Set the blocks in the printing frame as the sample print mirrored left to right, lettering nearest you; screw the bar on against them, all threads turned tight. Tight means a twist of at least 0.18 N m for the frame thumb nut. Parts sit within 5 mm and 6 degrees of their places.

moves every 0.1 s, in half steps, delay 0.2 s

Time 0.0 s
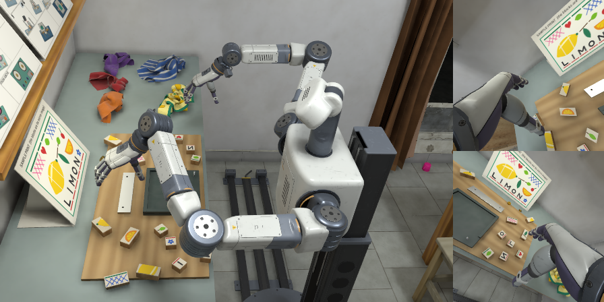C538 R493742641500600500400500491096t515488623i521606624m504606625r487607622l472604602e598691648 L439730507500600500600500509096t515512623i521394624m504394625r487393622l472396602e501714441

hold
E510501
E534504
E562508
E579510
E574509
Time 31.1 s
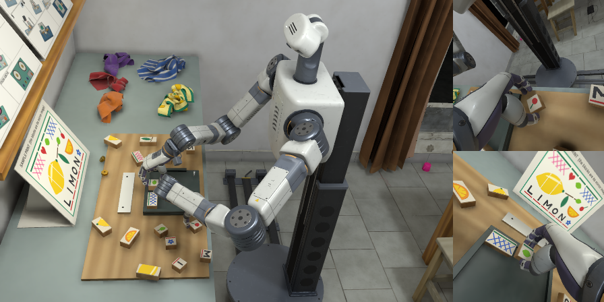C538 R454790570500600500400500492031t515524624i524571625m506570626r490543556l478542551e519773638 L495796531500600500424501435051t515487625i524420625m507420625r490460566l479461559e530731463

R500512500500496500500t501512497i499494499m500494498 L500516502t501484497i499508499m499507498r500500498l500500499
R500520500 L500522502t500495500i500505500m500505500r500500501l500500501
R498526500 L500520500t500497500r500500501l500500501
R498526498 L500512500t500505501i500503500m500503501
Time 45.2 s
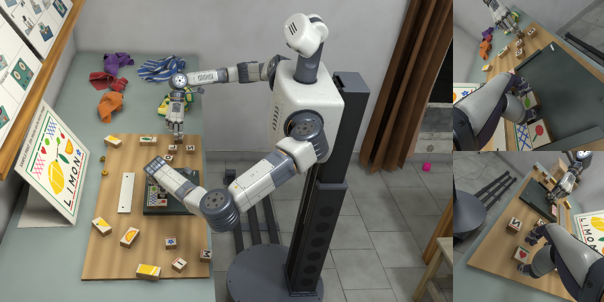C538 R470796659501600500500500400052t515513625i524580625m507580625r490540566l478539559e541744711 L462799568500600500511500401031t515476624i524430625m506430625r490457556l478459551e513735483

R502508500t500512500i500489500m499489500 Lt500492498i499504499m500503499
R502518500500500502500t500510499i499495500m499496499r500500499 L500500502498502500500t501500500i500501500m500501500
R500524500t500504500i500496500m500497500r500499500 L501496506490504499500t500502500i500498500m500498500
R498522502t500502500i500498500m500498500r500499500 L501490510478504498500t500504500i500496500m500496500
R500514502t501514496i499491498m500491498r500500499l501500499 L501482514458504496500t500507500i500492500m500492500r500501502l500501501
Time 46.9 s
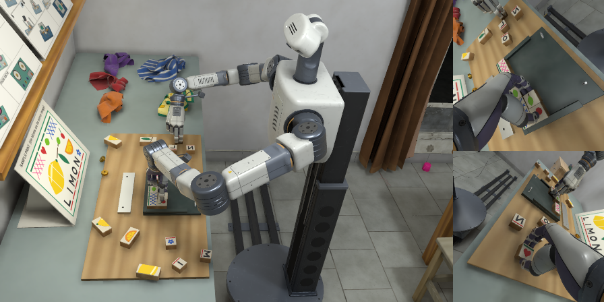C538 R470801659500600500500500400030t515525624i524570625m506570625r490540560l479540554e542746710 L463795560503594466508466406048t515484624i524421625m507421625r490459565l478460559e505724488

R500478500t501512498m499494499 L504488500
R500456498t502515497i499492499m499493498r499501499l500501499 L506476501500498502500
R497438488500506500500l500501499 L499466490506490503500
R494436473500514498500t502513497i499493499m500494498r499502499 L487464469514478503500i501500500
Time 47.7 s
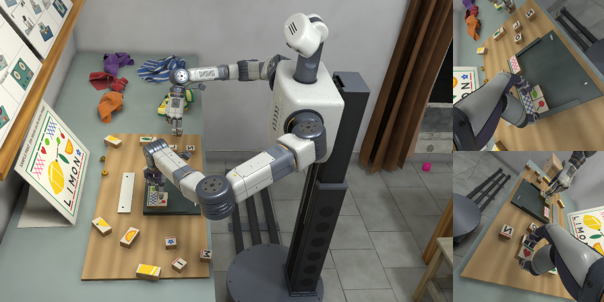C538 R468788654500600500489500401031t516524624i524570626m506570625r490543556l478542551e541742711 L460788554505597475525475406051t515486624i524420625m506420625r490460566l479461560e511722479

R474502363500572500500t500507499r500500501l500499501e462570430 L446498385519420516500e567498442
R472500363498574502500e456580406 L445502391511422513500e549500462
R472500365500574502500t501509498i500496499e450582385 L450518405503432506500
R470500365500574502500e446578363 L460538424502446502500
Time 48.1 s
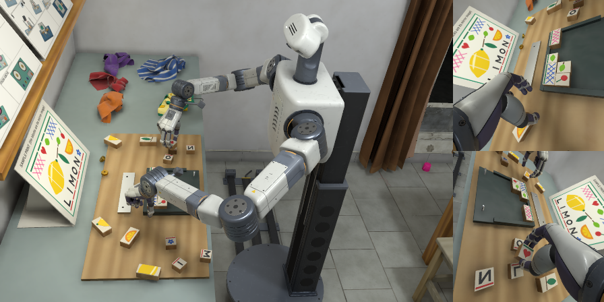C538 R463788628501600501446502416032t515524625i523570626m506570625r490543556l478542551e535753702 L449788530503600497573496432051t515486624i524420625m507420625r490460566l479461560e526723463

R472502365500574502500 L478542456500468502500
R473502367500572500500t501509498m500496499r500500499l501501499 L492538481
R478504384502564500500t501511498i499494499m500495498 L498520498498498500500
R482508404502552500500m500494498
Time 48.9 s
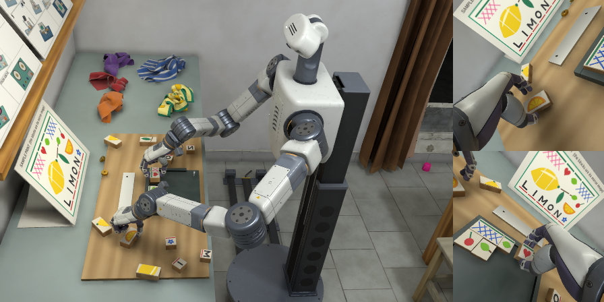C538 R453789580500600500400500490031t515524624i524570626m506570625r490543556l478542551e518773648 L441796514500600500594500465051t515486624i524420625m507420625r490460566l479461560e530726461

hold
hold
R500506500498500498500
R498512500
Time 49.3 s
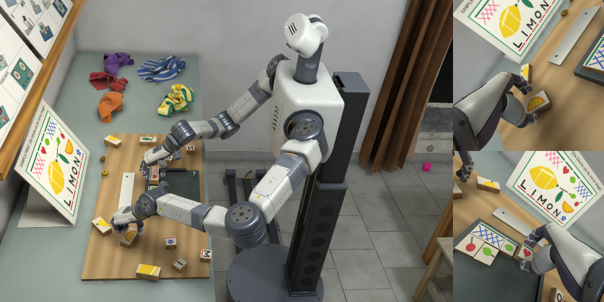C538 R453790579500600501400500493031t515524624i524570626m506570625r490543556l478542551e518773646 L441796514500600500594500465051t515486624i524420625m507420625r490460566l479461560e530726461

R498520502t501510498m500495499
R500526500500498500500
R500526500i500495499m500496499
R498524500t500509498
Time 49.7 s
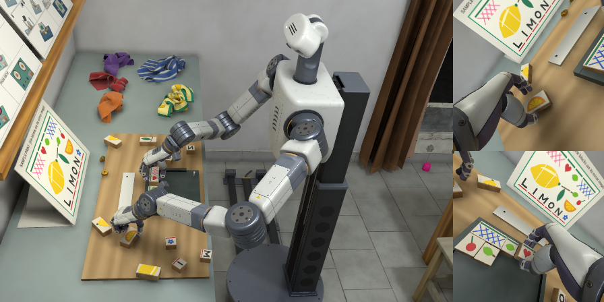C538 R453792579501600500400501494031t515524624i524570626m506570625r490543556l478542551e519773646 L441796514500600500594500465051t515486624i524420625m507420625r490460566l479461560e530726461

R496516500
R496508500t500508498
R496502500i499496499
Rt501510498m499496499
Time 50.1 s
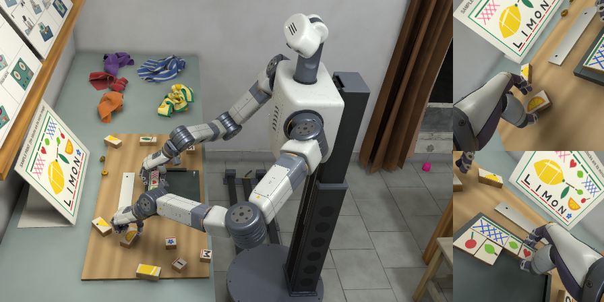C538 R453797579501600500400501493031t515524624i524570626m507570625r490543556l478542551e521774647 L441796514500600500594500465051t515486624i524420625m507420625r490460566l479461560e530726461

Rt501513498i499495499m499495499
R500502500t502516497i499493499m499494498
Rt502516496
Rt502514496
Rt501510498i500496499m500496499 L498502500t500494500i500506500m500506500
Rt500503500i500499500m500499500 L500512502t500496500i500502500m500502500
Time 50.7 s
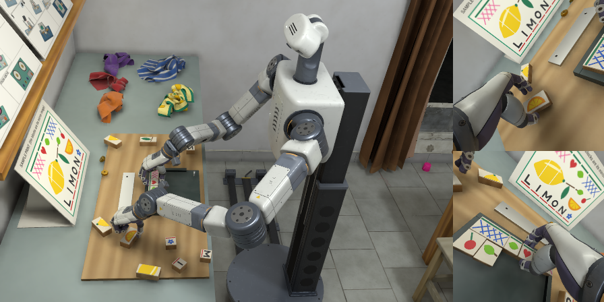C538 R452797578501600500400501493031t515524624i523570626m506570625r490543556l478542551e520774647 L441796514500600500594500465051t515486624i524420625m507420625r490460566l479461560e530726461

Rt500499500i500501500m500501500 L500522504502498500500t501484498i499508499m499507498r500499498l500499498
Rt500497500i500503500m500503500 L500532502t500496500i500505500m500505500r500499500l500499500
R500496500t500495500i500505500m500505500 L500532500t500497500r500500501
R500470504500504500500t500490500i500510500m500510500r500500503l501498502 L500524500t500505501i500499501m500500501l500500501
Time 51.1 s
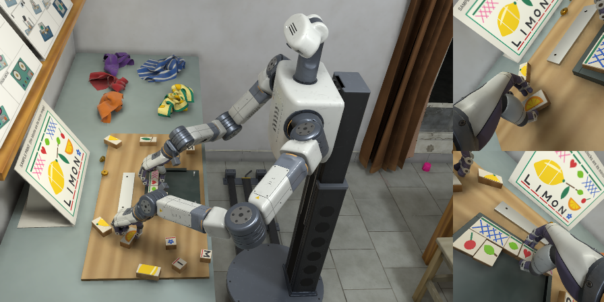C538 R452797578501600500400501493034t515522625i524571626m506571625r490543556l478542551e520774647 L441799515500600500594500466036t515477624i524426625m506426624r490460565l479461559e530727462

R497444512500508502500t500492500i500508500m500507500r500499504l500499503e478484502 Lt501487498i499505499m500505499r500500499l500500499
R493448539500524500500t500495500r500498507l501498506e472476520 Lt502471491i498514496m499513495r500500497l500500497
R486472573502544500500t500499500i500501500r500499504l500500504e481482530 Lt504462485i498520494m499518493l501500497
R477490604500564500500r500501503l500499502 Lt503467487i498518495m499516494r500500497
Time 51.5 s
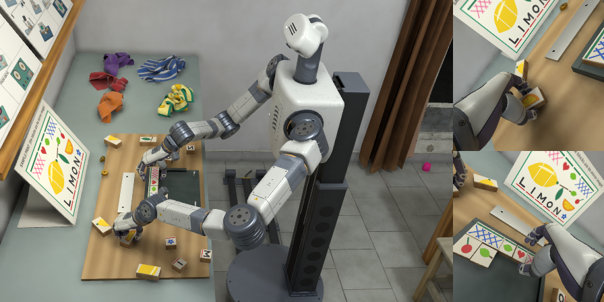C538 R452790580500600500400500497051t515514625i524580626m506580625r490542559l478541553e519773647 L441803514500600500594500466031t516475624i523429625m506429625r490460565l478460559e529729463

R473498624500576500500r500500502l500500502 Lt503470489r500500497l501499498
R472500636500584500500r500500502 Lt502473491i499516496m500514495l501499498
R474500638502584500500 Lt502477492i499513497m500511496r500500497l500500498
R475502628502578498500r500500501l500500501 Lt501481495i500510498m500509498l500500498
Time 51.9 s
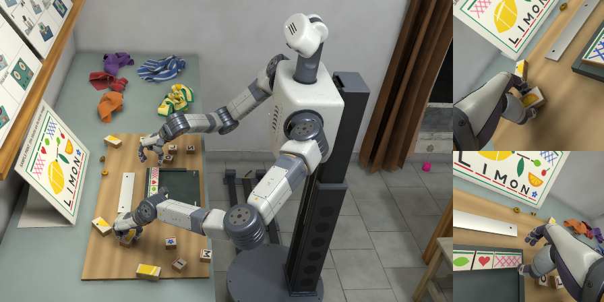C538 R447788603500600499410500543052t515513625i524580626m506580625r490541564l478540557e517771652 L441803515500600500594500466029t515474624i523429625m506429625r490460562l479460556e529729463

R473500620502574500500r500499501e499500490 L500500500t501485496i499508498m500507498r500499497l500500498
R471498620502576500500e507512446 Lt501488497i499507499m500506499l500499498
R475502624502578500500r500499501l501500501e503512420 Lt501490497i499506499m500505498r500499498l500499498
R482516613502570498500e493502437 Lt501490498m500506498r500499498
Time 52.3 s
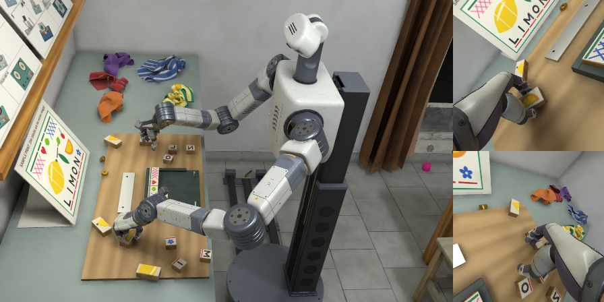C538 R442787629499600500447500585052t515513625i524580626m506580625r490541565l478540559e518771653 L441803515500600500594500466030t515474624i524429625m506429625r490459559l479460553e529729463

R487534585502552498500l501499501 Lt501488497i500507498l500499499
R489542553502532500500 Lt501483496i499509498m499508498r499499499
R496542524502514500500 Lt501481495i499510498m499509497r499499499
R499528506 Lt502479494i499510498m499510497
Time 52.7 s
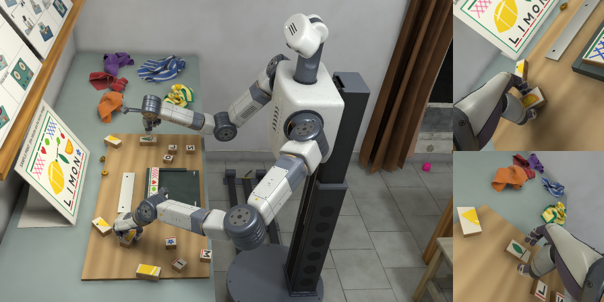C538 R438792650500600500489501599052t515513625i524580626m506580625r490540566l479539560e517772642 L441803514500600500594500466031t515475624i524429625m507429625r490458557l478458551e529729463

Li499511498m500510497
Lt502480495i499510498
hold
Lt502483496i499509498m500508498r500499500
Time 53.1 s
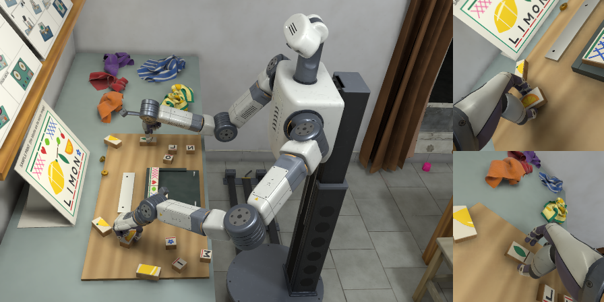C538 R438796652500600500492500600052t515513625i524580626m506580625r490540566l479539560e518773642 L441803514500600500594500466030t515475624i523430625m506430625r490458556l478458551e529729463

L500488500t501484496i499508498
L502468500498500500500t501486496i499507498m500507498
R500500500 L500444500t501488497i500506499m499506498
L500428500500502500500t501489497
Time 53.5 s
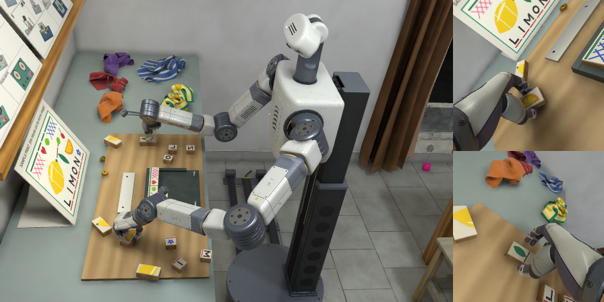C538 R438796652500600500492500600052t515513625i524580626m506580625r490540566l479539560e518773642 L441801515500600500594500466030t515475624i523430625m507429625r490457556l478458551e530729463

L504436504500508500500t501487497
L509460511500518500500t501486497i499507499e501476492
L515482517500530500500m500507498e501480494
L522494526500544500500e500492498
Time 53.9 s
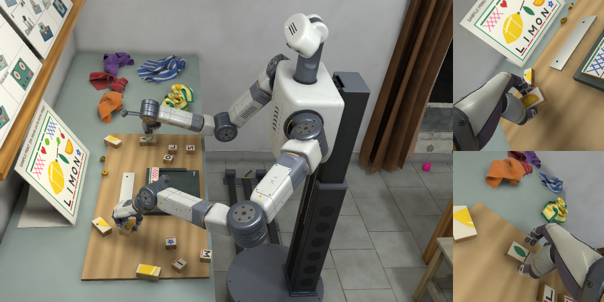C538 R438796652500600500492500600052t515513625i524580626m506580625r490540566l479539560e518773642 L441789515500600500593500462031t515475624i524429625m506429625r490457556l478458551e531724460

L529500533500558500500m500506498e498500502
L535502539500570500500
L538500546500580500500t501488497i500506498
L540500546500582498500t501489498m500505499
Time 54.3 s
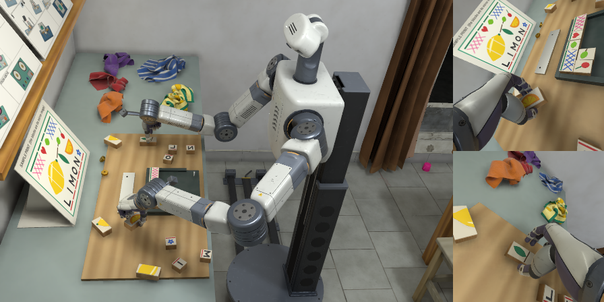C538 R438796652500600500492500600052t515513625i524580626m506580625r490540566l479539560e518772642 L446788521500600499574500433031t515475624i523429626m506429625r490457556l478458551e531722460

L540500548500584498500
L540500548500584500500t501488497i499506499m500506498
L540500548500582500500t501486497i499507499
R500500500 L540502548500584500500e456506542
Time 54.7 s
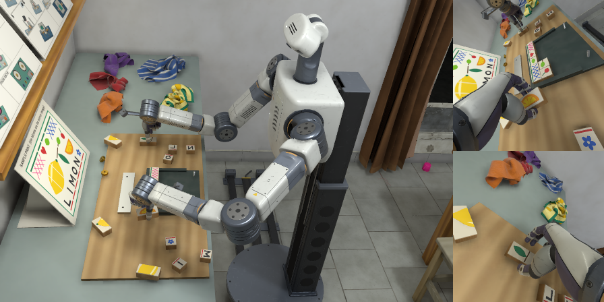C538 R438796652500600500492500600052t515513625i524580626m506580625r490540566l479539560e518772642 L455788531500600500524500403031t515476624i524430625m506429625r490457556l478458551e526725464

L540500548500584500500e452502548
L540500546500584500500i499506499e451502552
L540500546500582498500e455504554
L540500548500582498500t501488497e455502560
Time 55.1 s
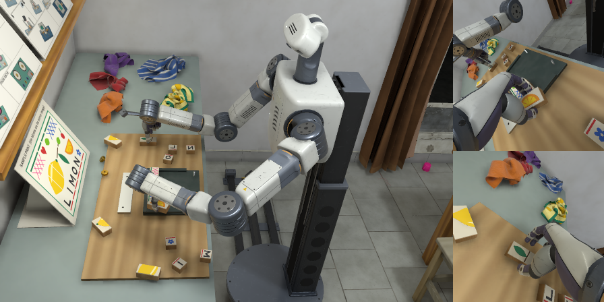C538 R438796652500600500492500600052t515513625i524580626m506580625r490540566l479539560e518772642 L463788540499600500465500406031t515475624i524430625m506429625r490457556l478458551e518727472

L540500548498582500500m500505499e456500562
L540500546498580500500t501489498e461498561
L537500541500576500500i500506499e465498559
L531500537500566500500e471496552
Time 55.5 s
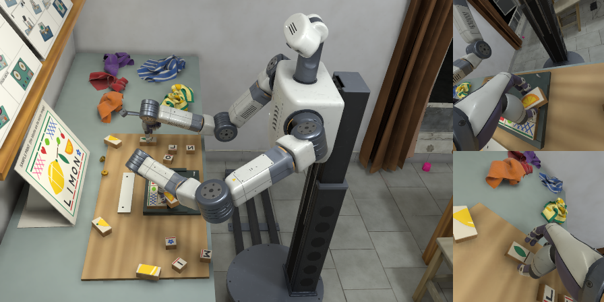C538 R437796652500600500492500600052t515513625i524580626m506580625r490540566l479539560e518772642 L472788550500600500418499442031t515475624i523429625m506429625r490457556l478458551e509727484

L525504530500552500500
L520508522498538498500t501491498i499505499
L513510513498524498500t501492498i499504499m500504499
L505510507500512500500t501493498
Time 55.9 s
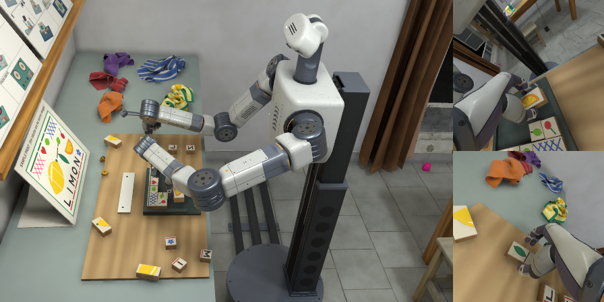C538 R438797652500600500492500600052t515513625i524580626m506580625r490540566l479539560e518773642 L478788557499600500402499483031t515475625i524429626m507429625r490457556l478458551e503727495

L502506502
Lt501490498i500505499
Lt502485497i499507499m499506498
L500500500t502483496i499508498m499508497
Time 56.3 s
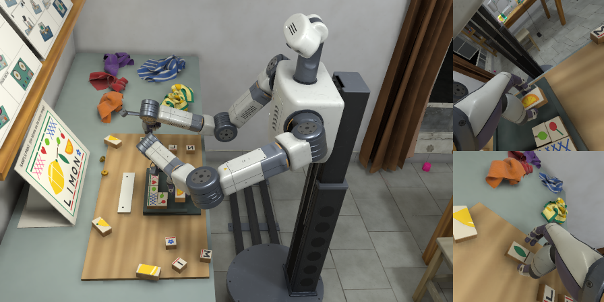C538 R438796652500600500492500600052t515513625i524580626m506580625r490540566l479539560e518773642 L479790559500600500400500491031t515476624i524429625m507429625r490457556l478458551e502728498

hold
L500504500t501485496
L500508500t501486497i499507499m500506498
L500516500
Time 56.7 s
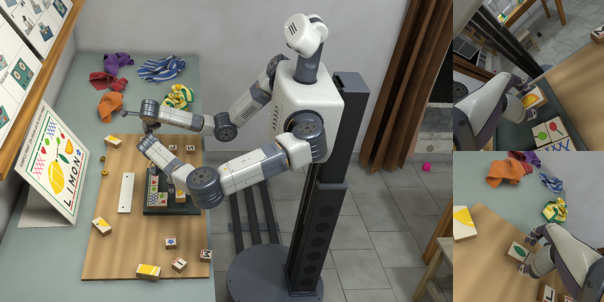C538 R438796652500600500492500600052t515513625i524580626m506580625r490540566l479539560e518773642 L479790559500600500400500491030t516475624i523429625m506430625r490457556l478458551e502728498

L498524500
L498530500
L500532500t500487497
L502528498t500489497i500506498m500505498
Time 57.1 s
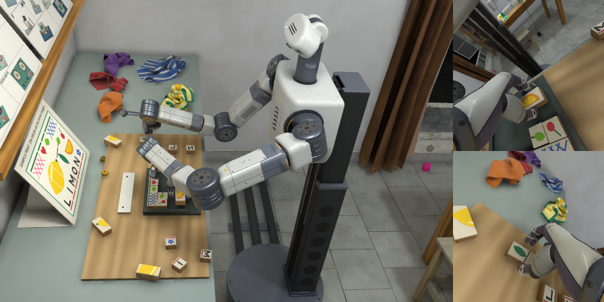C538 R438796652500600500492500600052t515513625i524580626m506580625r490540566l479539560e518773642 L479794559500600500400500491031t516475624i523429626m506430625r490457556l478458551e502730499

L502518496i500506499m500505499
L500508496t500490498i500505499
L498504496t501487497i499506499
L500502498t501485496i499508498m500507497
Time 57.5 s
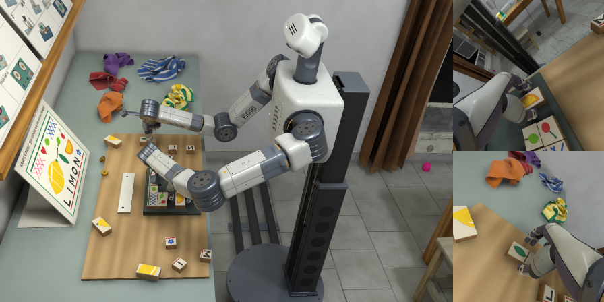C538 R438796652500600500492500600052t515513625i524580626m506580625r490540566l479539560e518773642 L479799558500600500400500491031t515475624i524429625m506429625r490457556l478458551e503732499

L500502498m500508497
Lt502485497
Lt502484496
hold
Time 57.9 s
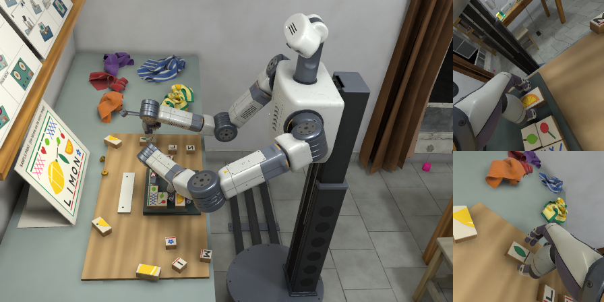C538 R438796652500600500492500600052t515513625i524580626m506580625r490540566l479539560e518773642 L479799558500600500400500491030t515475624i523430625m507430625r490457556l478458551e503733499

hold
R498512500t500507500i500493500m500493500 L500502500502502498500t502488498i500506499m500506499
R498524500t500504500i500498500m500498500 L502500500502502500500t500497500i500502500m500502500
R498532500498500500500t501517498i499492499m500493499r500501498l500501498 L506496501499502510500t500501500i500499500m500499500
R498530500t500504500i500494500m500495500r500501500l500501500 L510490503498502524500t500503500i500496500m500496500e504480472
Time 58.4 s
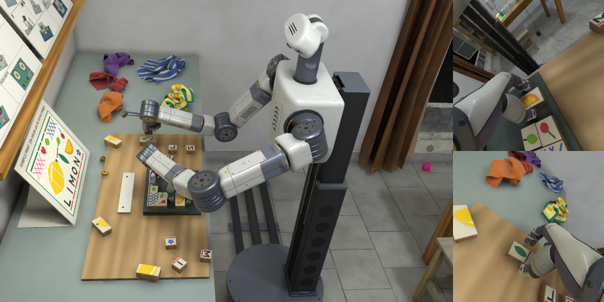C538 R437798652500600500492500600046t515516625i524577626m506577625r490540566l479539560e518773642 L479799558500600501400500491031t515476624i524430625m507430625r490457556l478458551e503733499

R500520498t500504500r500500501 L512482503496500542500t500505500i500494500m500494500
R502506498t500498500i501500500m500501500l500500501 L512476501497500552500t500508500i500493500m500493500r500500503l500500503
Rt501516496i499494498m500495498r500500499l500500499 L500482498499500538500t500506500i500496500m500496500r500502506l501502505
Rt503530490i499488496m500488495r500500497l500500497 L480490498498500518500r500501504l501502506
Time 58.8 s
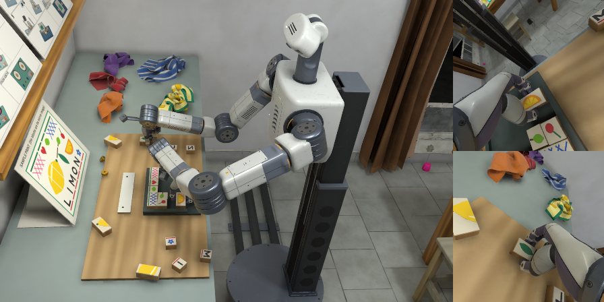C538 R437803652500600499492501600034t515523624i524572626m506572625r490540566l479540560e519773642 L480797558479598498403479492040t515480625i524425625m507425625r490457556l478458551e504729494

Rt503534487i498482495m500483494 L462498497r500502505l500501503
Rt503531488r500500497l501500497 L458502498r500502503l500500502
Rt503531488i498481495m499483494r500500497 L464500497r500502503l500500502
Rt503529489i498483496m499485495l501501498 L476500496r500500502
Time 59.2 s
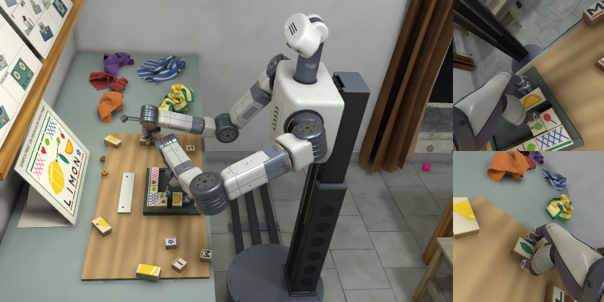C538 R437803652500600499492501600030t515527623i524571625m506572624r490540564l478540557e519773642 L475795558466594497406466493048t515485625i524422625m507422625r490459563l478460557e505727491

Rt502526491i498485496m499487496r500500497l500501498 L486500497r500500502
Rt502522493i499488497m500489497l500500498 L494500499l501501501
Rt502518495i499490498m500491498r500501497l500500498 Lr500500501
Rt501515496i499492498m500492498r500501497l500501498 Lm499501500
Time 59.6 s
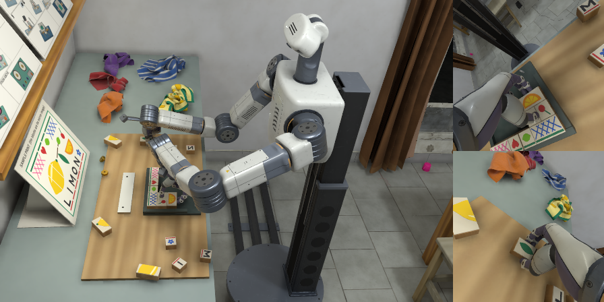C538 R437803652500600500492500600030t515526624i523571625m506571624r490540560l479541554e519773642 L471795557467594497406467493049t515485625i524421625m507421625r490460565l478460559e503727493

R500498500t501512497i499493499m500493498l500501498 L500498500t500502500i500499500m499500500
R500480500t501511497m500494498r500501498 L502488500m499499500
R500458500502500500500t501512497l500501499 L504476500
R500436500t501514497i499492498m500493498r499501499 L502466500501498494500
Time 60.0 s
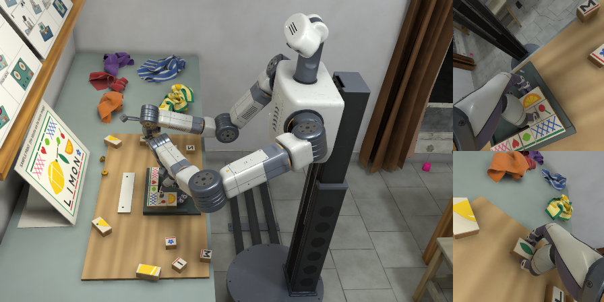C538 R437803652500600499492501600031t515526624i523571625m506571625r490541557l478541552e519773642 L471794557467594497406466493050t515486625i524420625m506420625r490460566l479461559e503726493

R500430498500498500500t501517496i499491498m500492498r499501499 L500466498501496486500
R501446492500492500500 L496478496504490476500m501500500
R505472486500484500500t501519495i499490498m499491498 L497492490505480470500e495502510
R510488477500470500500t501518495r500501500 L495500484507468466500e502510502
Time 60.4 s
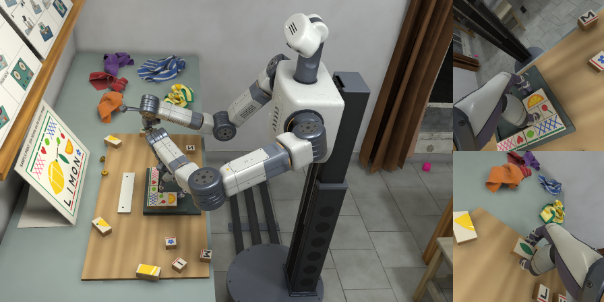C538 R437790651500600500491500600031t515525624i523571625m506571625r490542556l478542551e516771642 L471788557473596498404473490052t515486625i524420625m506420625r490460566l479461559e503724493

R513496467500458500500t501517496i499491498 L496500478507456468500e511516489
R518500455500446498500t502516496m500492497 L501500470508444477500e521514466
R521500448500434500500t501515496i499492498 L501500464507434487500
R525500440500424500500t501514497m500493498 L503500460505426494500
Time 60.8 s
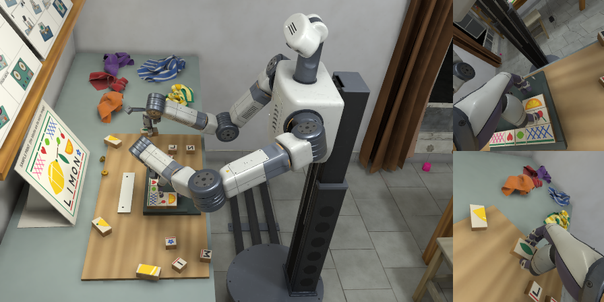C538 R439788646500600500467500594030t515525624i523570625m506571625r490543556l478542551e519773644 L471788553496600499407496465052t515487625i524420625m507420625r490460566l479461559e503726493

R528500434500420500500i500493499m500494498e543520542 L503500460500422498500
R526500434500418500500t501514497e533510553 L505500460500420500500
R526500434498416500500e530506553 L503500460500418500500
R526500434498418500500t501513497e524502546 L503500460500418500500
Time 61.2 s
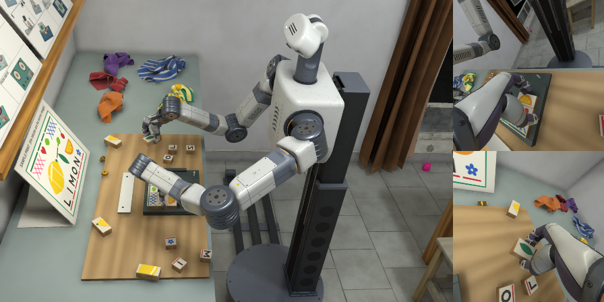C538 R445787633500600501423499564031t515525624i524570625m506571625r490543556l478542551e528778650 L472788545500600500438500422052t515487625i524420625m507420625r490460566l479461559e512728479

R528500434498416500500t501512497i499494498m500495498 L504500458500418500500
R526500434498416498500t501511498i499495499m500495499 L506500458500420500500
R526500434498416498500t501510498 L506500458500418500500e571478446
R524500436498418500500t501512497i499494499m500494498 L503500460502420500500e566476454
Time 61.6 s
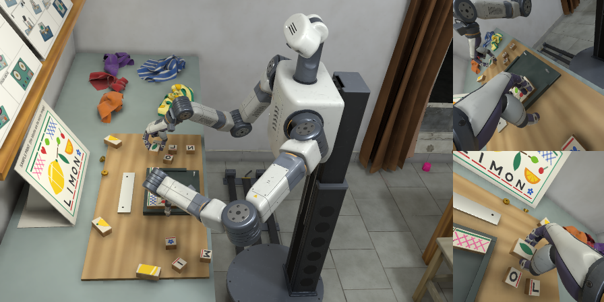C538 R450788619500600501400500508031t515525624i524570625m506571625r490543556l478542551e533779660 L473788537500600500492500400052t515487625i524420625m507420625r490460566l479461559e527727464

R526500436498416500500 L503502460502418500500e562472459
R526500434498418500500 L503502460500418500500e555480469
R524498434498418500500 L503498460500418500500
R524500434498418498500 L503500460500418500500
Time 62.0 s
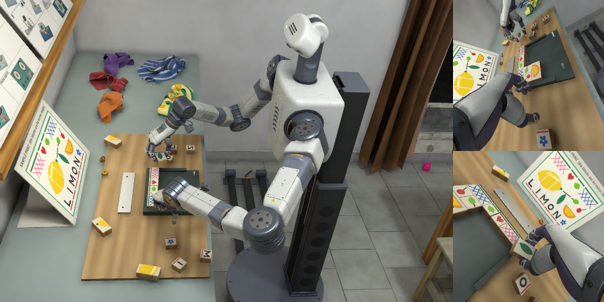C538 R456788606500600501413501450031t515525624i524571626m506571625r490543556l478542551e532776667 L474788528500600500549500413052t515487625i524420625m507420625r490460566l479461559e541722454

R524500436498416498500t501514496i500493498 L503500460500418500500
R522500438498420498500m499493498 L501502460500420500500
R519498441498426500500 L501500462500422500500
R516498449498436500500t501517496i499491499m500492498 L501500464500428500500
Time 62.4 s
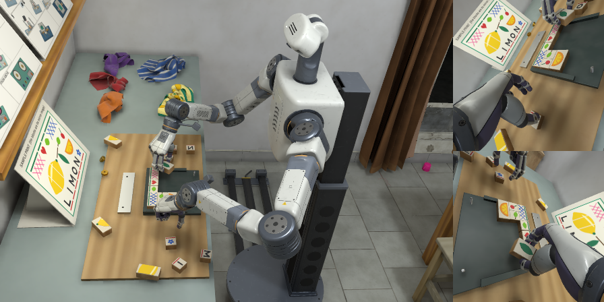C538 R462788592500600501456501410031t515525624i524570625m506571625r490543556l478542551e524772667 L475788520500600500589500454052t515487625i524420625m507420625r490460566l479461559e551721450

R516500457500446500500t502520495i499490498m500490497 L501500470500438500500
R511504469500462500500t502521494i498489498 L502500478500452500500
R508508481500474498500t502519495i499490498 L502502482500464500500
R505510490500486498500t501517496i499491498m500492498 L501520488498476500500
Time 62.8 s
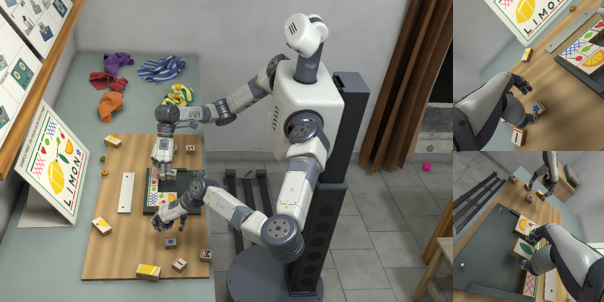C538 R465788582500600501499501400030t515525624i524570626m506571625r490543556l478542551e515767662 L475788513500600501600500500052t515487625i524420625m507420625r490460566l479461559e553724450

R503510494500494500500t501515497i499492498m500493498 L501536494498486500500
Rt501513497i499493498 L500542498e491514507
Rt501512497i499494498m499494498 L500536500500498500500
Rt501510498i499495499m499495499 L500522500
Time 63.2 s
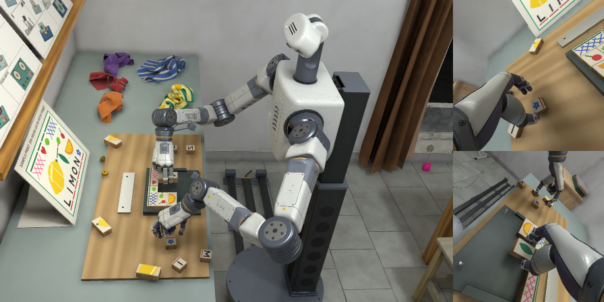C538 R466790580500600501508501400031t515525624i524570626m506571625r490543556l478542551e513766659 L475793511500600500599500516052t515487625i524420625m507420625r490460566l479461559e552727451

hold
Rt501512497m500494498
Ri500494499
R500500500500498500500
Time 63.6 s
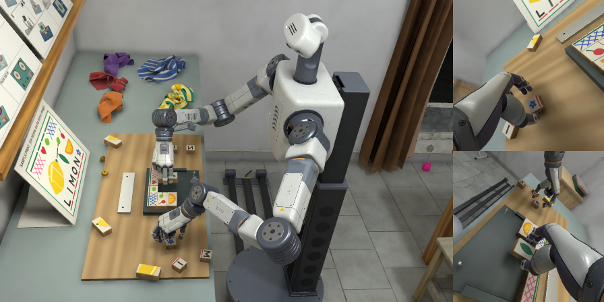C538 R466790579500600501508501400031t515525624i524571625m506571625r490543556l478542551e513767659 L475796511500600500599500516052t515487625i524420625m507420625r490460566l479461559e551728451

R502502500498496500500
R504504500498496500500
R504512500t501513497i499493499
R502520500500498500500
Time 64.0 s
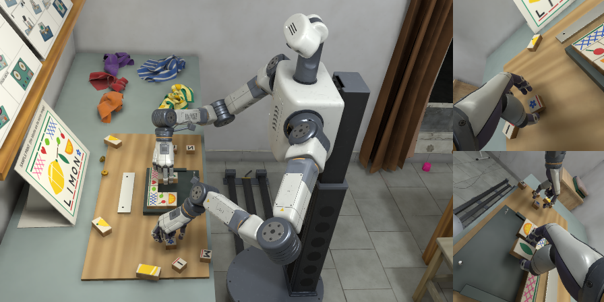C538 R466790579500600500510500400031t515525624i524571625m506571625r490543556l478542551e513767659 L475796511500600500599500516052t515487625i524420625m507420625r490460566l479461559e551728451

R502528500
R500530498i499494498e513512493
R498528498
R498524500t501511498
